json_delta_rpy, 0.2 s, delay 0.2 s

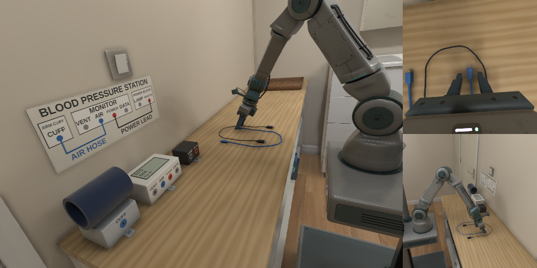R 546 -188 825, 42 -2 -91, -6 -100 0, 36. Base. Camera 218 729 1210, 48 -79 -39, -87 -47 -14

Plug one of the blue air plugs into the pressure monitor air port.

{"arm": {"position": {"x": 1.5, "y": 0.4, "z": -1.9}}}
